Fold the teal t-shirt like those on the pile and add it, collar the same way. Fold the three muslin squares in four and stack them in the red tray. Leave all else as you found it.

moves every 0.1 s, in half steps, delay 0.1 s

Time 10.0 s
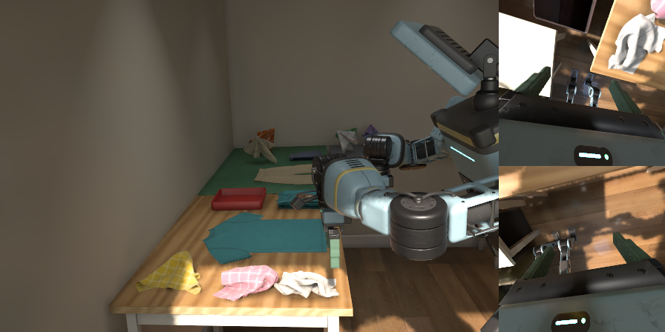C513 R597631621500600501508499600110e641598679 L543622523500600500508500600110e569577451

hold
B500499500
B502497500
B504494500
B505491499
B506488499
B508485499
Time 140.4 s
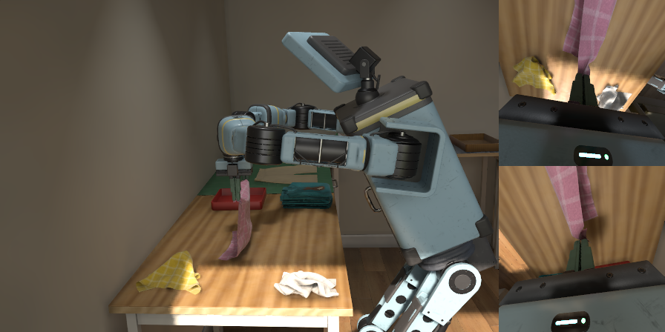C513 R492615683500600500401500512001e551565735 L485614620500600500599500487002e506556545

R546538496 L545536495
R545536495 L545536495
R545536493 L546536496
R545536495 L546534496
R546536496 L547534494e500510491
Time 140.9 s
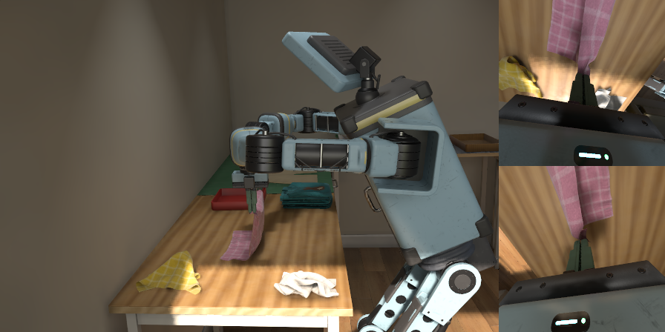C513 R505625682500600500401500512001e557569740 L497624618500600500599500487002e505561541

R546534496 L547534494e500508496
R547534494 L546534496
R545534495 L545534495
R542532496 L543532494
R537528496 L538528494
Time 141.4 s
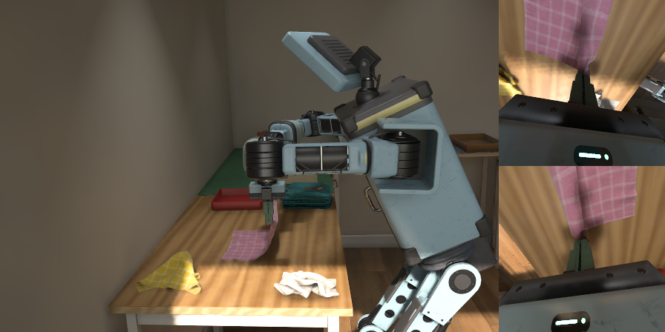C513 R517634680500600500401500512001e564573743 L510633617500600500599500487002e505565540

R530522497 L529520496
R519514498 L521514499
R509506500
hold
R500500500
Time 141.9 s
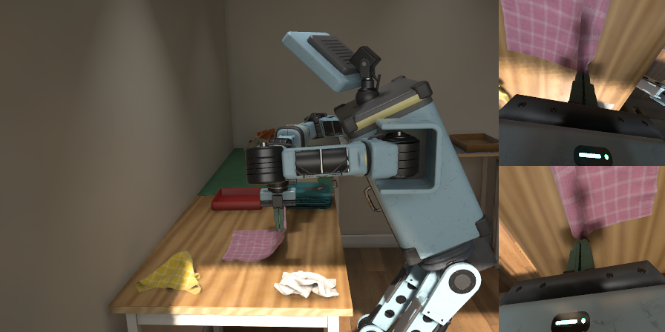C513 R523638680500600500401500512001e566575744 L516637616500600500599500487002e505567541

L500500500
hold
hold
R490494502 L490494502
R476488504 L478488505
R462490506e482490491 L462490506
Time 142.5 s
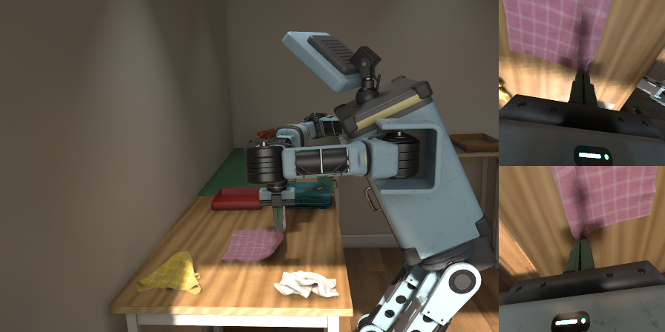C513 R521637680500600500401500512001e565574744 L514636617500600500599500487002e505566541

R453496506e477492489 L450496507e500494504
R448500506e476498486 L446502505e499496506
R448506506e475502483 L446506505
R451516505 L448518506
R454526504 L451526505
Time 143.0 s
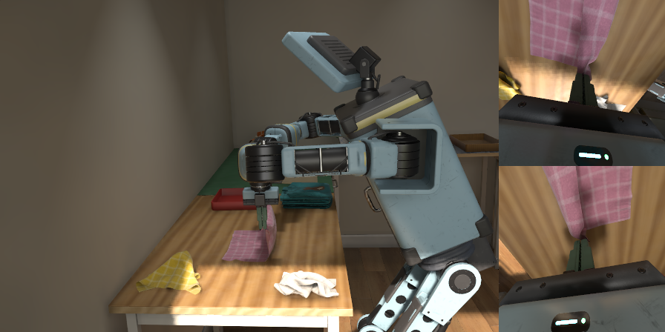C513 R507638682500600500401500512001e558574740 L499637618500600500599500487002e505566543

R455534505 L455532505
R455532505 L457534506
R460534505 L460536505
R463536504 L461536503
R465536503 L465534503
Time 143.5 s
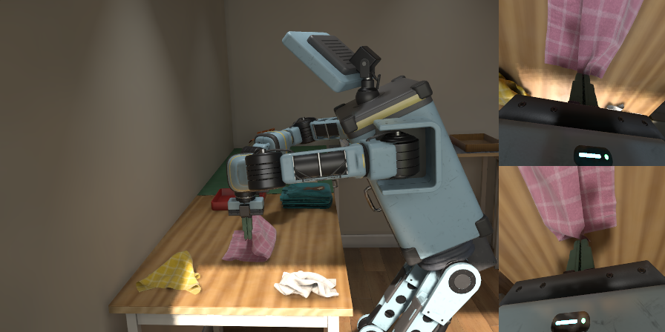C513 R496648683500600500401500512001e552578735 L488646620500600500599500487002e505573547

R468534502 L468534502
R470532503 L468534502
R471532504 L470534503
R474532503 L471532504
R475528501e485508484 L476530504
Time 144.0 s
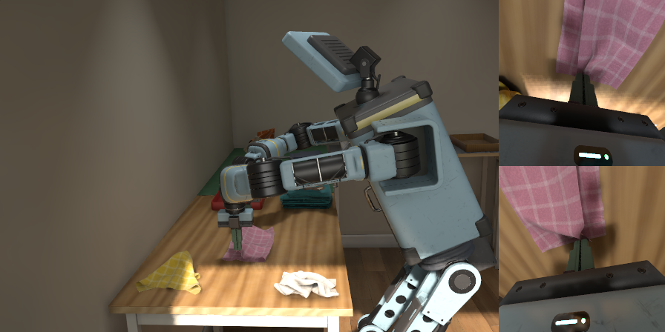C513 R488657684500600500401500511001e547583730 L479655621500600500599500487002e506579551

R479526503e485508484 L480526504
R483522503e490508489 L484522501
R490520502 L490520502
R497516501 L496516500
R500512500 L498510499
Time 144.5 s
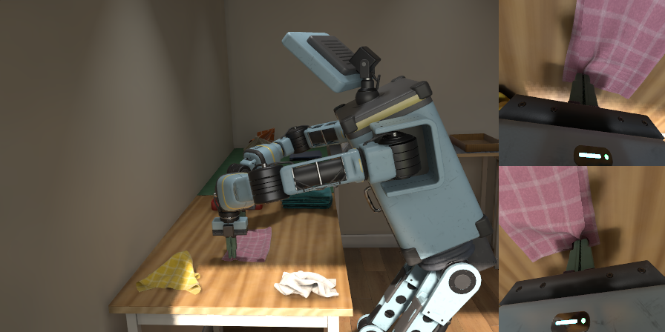C513 R484663685500600500401500511001e545585727 L476661621500600500599500487002e507583554

R500508500 L500508500e500496504
hold
hold
hold
R498504499 L498502499
R496504500500502500510 L496502500500500500510
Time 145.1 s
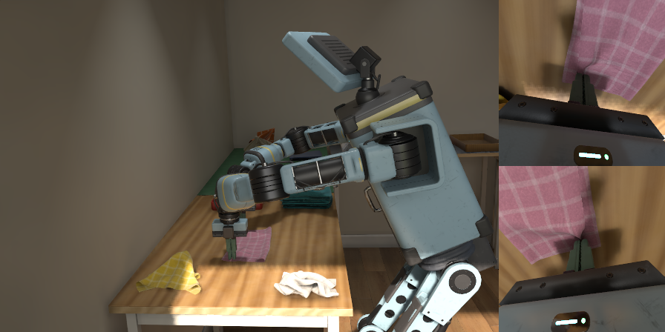C513 R484664685500600500401500511001e545585727 L476662621500600500599500487002e507583555

R493504501500502500508 L494504499500498500507
R495504502 L495502502
R495504502 L495502502498500499504
R493504501500500500508 L493502501500500500509
R493504501 L493502501500500500500
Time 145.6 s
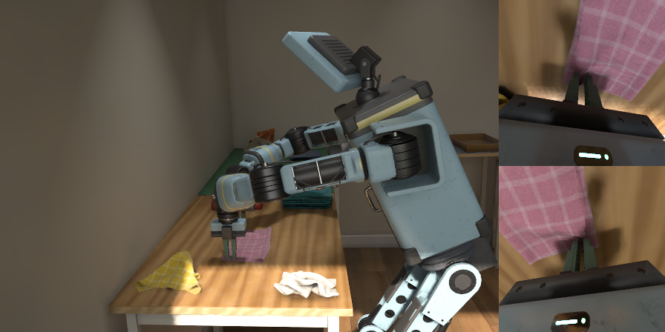C513 R483664685500600499401500512010e544585726 L474662622500600500599500488016e508583556

R493504501500500500513 L493502501500500500506
R496504500 L493502501
R496504500500500500505 L494502499500500500506
R495504502 L496502500
R497504501
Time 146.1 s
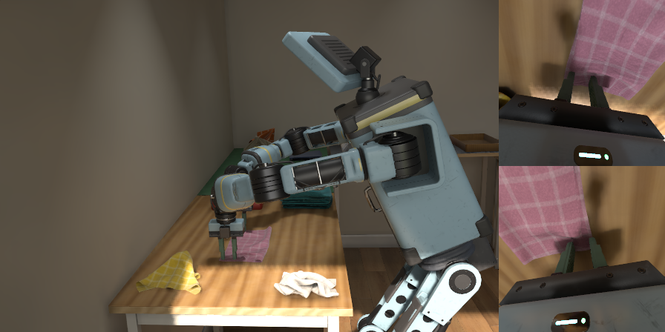C513 R481664685500600499401500512028e543586725 L473662622500600500599500488028e508583557

hold
R499502502502500501500
R499496502 L498496499
R500486500 L498486499
R498472499 L499470502
R500460500 L500460500
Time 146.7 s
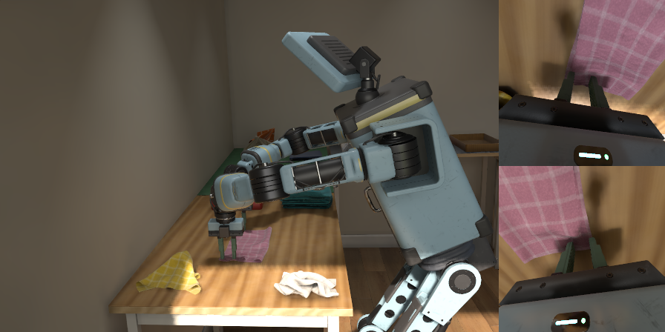C513 R481662685500600500401500512028e543584726 L473660622500600500599500488028e507582556

R502458501 L500458500
R500462500 L500462500
R500476500 L500476500
R500492500 L500492500
hold
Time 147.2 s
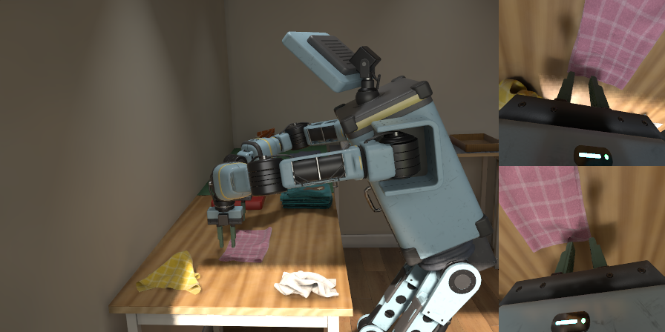C513 R481653685500600500401500512028e544581727 L473651622500600500599500488028e506578555

hold
R519508498 L509498500500494500500
R537516496500500500495e518500518 L521494499500486500503
R548524496e523502522 L529492499500476500500
R549526495 L534490498500470500500
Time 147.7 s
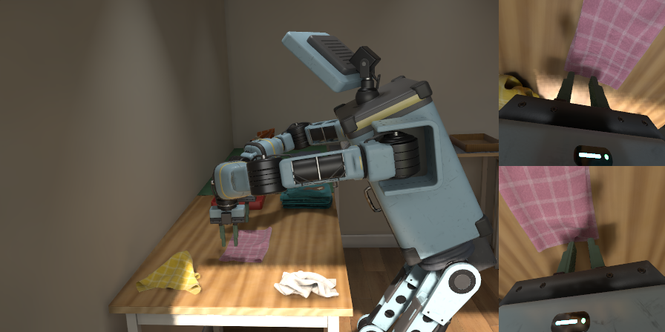C513 R487655684500600500401500512023e547581730 L476650622500600500600500498031e506576552

R539530497 L537494498500466500500e496488485
R521526499500500500497 L534494498500466500500e498486486
R510522498 L532496502500466500500
R503518499 L531496506500466500500
R490512502 L531500506501468498503
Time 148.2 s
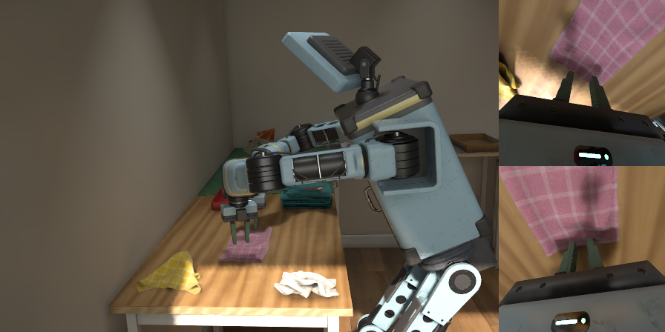C513 R493662684500600500401500512020e550584732 L486648622499600500595501530031e506574549

R476506504 L531500506501468498500
R465502503 L528500507498470499500
R460502505 L524500509498472499500
R457500506 L521502508500476500500
R456500508 L515502505500478500500e501496503
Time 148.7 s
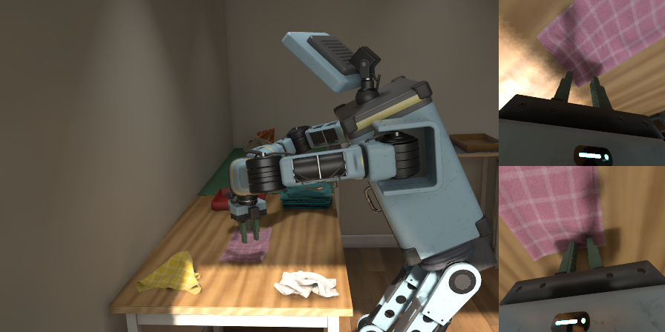C513 R484663685500600500401500512020e545585727 L493649624500600500584500554034e506575549

R457500506 L512502503500478500500e500494504
R460500505 L511500505500478500503
R464500505 L513502506500478500500
R467496504499498502503 L514500509500478500500
R476492500499490502500 L515502511500476500500
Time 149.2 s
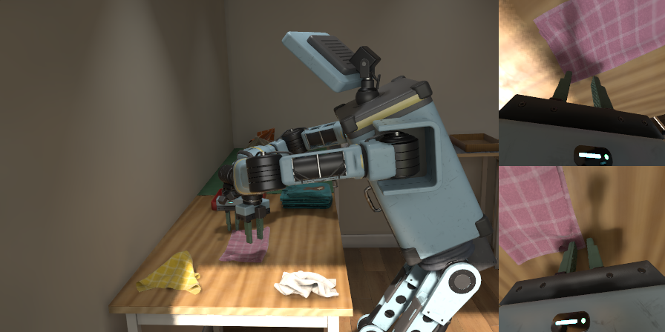C513 R474663687500600500401500511022e540586721 L496649625500600500571500571037e506575551

R484486497500484500503 L515502514500472500500
R488474492500478500500 L516502517500472500500
R493464488500478500500 L516502518500474500500
R497468488502482501500e494478499 L510502516500478500500
R498478490502488501500 L508502511500486500500
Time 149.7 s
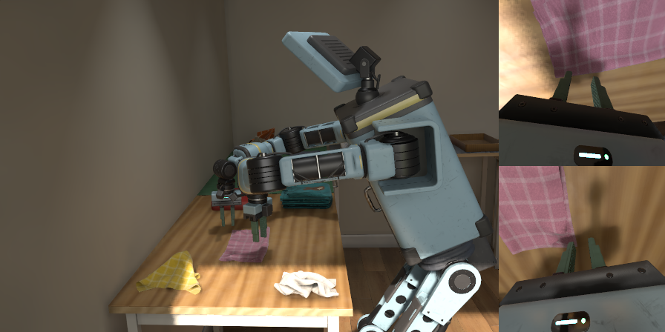C513 R471656684500600500400500494025e538583719 L500649629500600500551500586037e506576554

R500488496500494500500 L505502504500494500500
L502500501500498500500
L500500500
hold
R500500500500498500503
R500496496500492500500 L502500505500498500500
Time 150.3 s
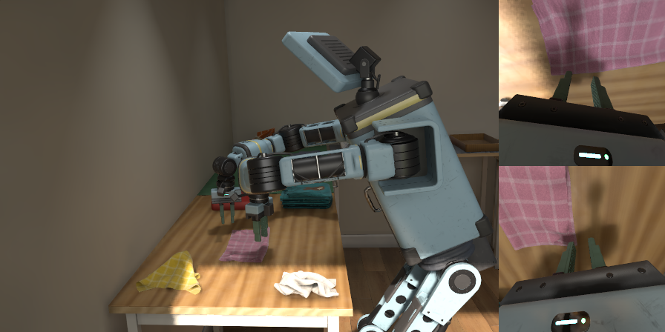C513 R471655684500600500400500491026e537582719 L501650630500600500549500587037e506576555

R502494487500484500500 L503502512500494500500
R503490479500474500500 L504502520500490500500
R503490475500466500503 L506502525500488500500
R505490471500462500500 L506502525500488500500e503498526
R506492469500462500500 L506502525500486500503
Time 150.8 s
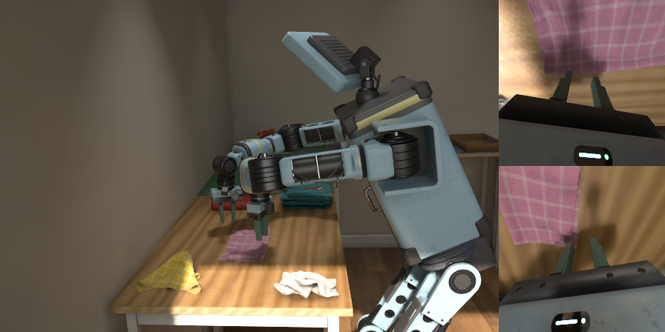C513 R471652679500600500405500469031e536581718 L502650635500600500542500591037e507577560

R505494471500462500500 L505502522500486500500
R505494471502462501504 L505502522500488500500
R505496471502464501500e492492489 L503504521500488500500
R506498469500464500500e494490490 L503504521500488500500
R504498469500462500500 L502504519500488500500
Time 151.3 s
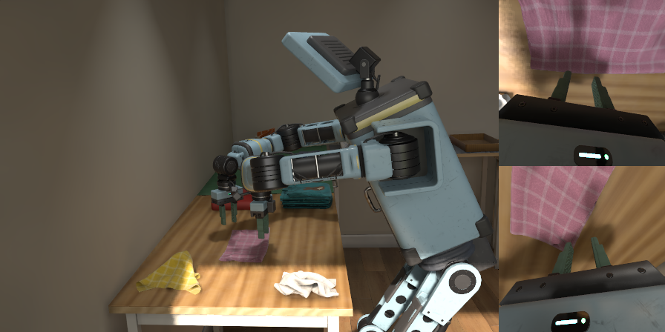C513 R473651671500600500422500438035e534579715 L503651641500600499530500595040e509578566

R505502467500462500503 L503504517502490501500
R506502463500464500500 L503504517502492501500
R508504460500462500500 L502502519500494500500
R507506461500462500500 L502502519500494500500
R507510461500464500500 L500504518500494500500
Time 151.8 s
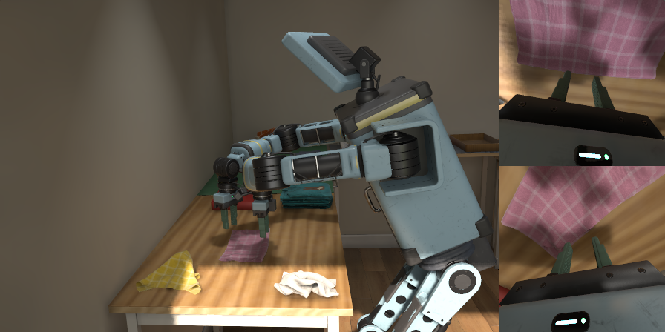C513 R474651661500600500449500414038e531580710 L504652646500600500522500598040e510579571

R506512465500464500500 L501506516500494500500
R505512471499464502503 L501508512500494500500
R502514481499466502500 L501510507499494502500
R501518489500472500500e496502489 L500512504499496502500
R500526496500484500500 L501520503500498500500
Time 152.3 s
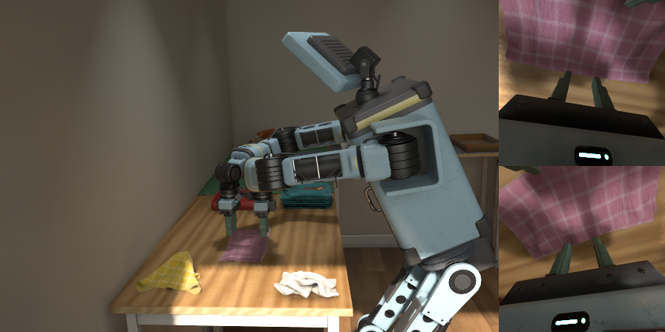C513 R476655654500600500480500402041e529582706 L504654649500600499517501599040e512581574

R501530498 L500524500
R502524501 L501518498
hold
L500500500
hold
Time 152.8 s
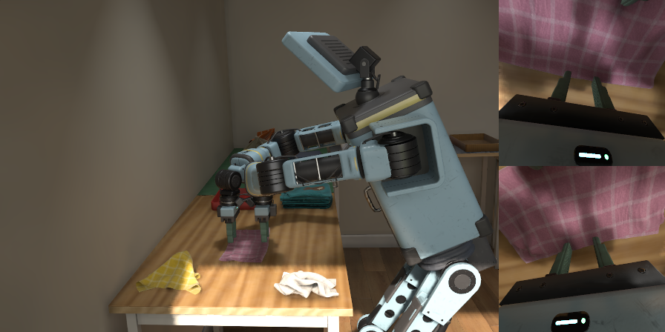C513 R476660653500600500485499401041e530584705 L504657649500600500516500599040e513583575

hold
R498502499 L498504499
R496506498 L496508498
R495510496 L495512497
R495514496 L495516497
R497516496 L496518498
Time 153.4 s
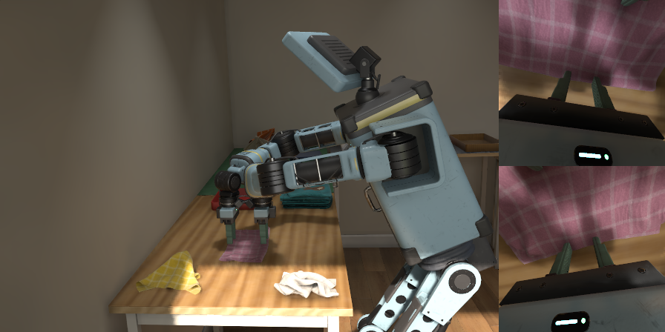C513 R475662653500600499484499401041e529585704 L503660649500600500516500599040e513585575

R500516500 L500516500
R500510500500500500497 L502512501
R500506500500500500496 L500508500
L500506500
R500506500500500500503
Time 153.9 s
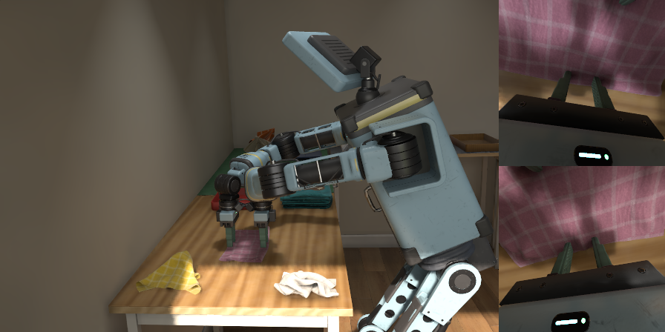C513 R475664652500600500485500401037e529586703 L503662649500600500516500599040e513586575

hold
hold
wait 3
R499506502498500499494 L500506500500500500494
hold
hold
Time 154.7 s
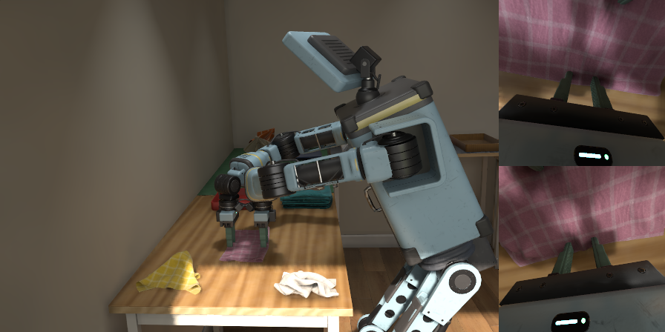C513 R475664653500600500485500401034e529586703 L503662649500600500516500599034e513586575

R500506500500500500500
R500506500500500500494 L498506499498500499494
hold
hold
R500506500498500499494 L499506497500500500494
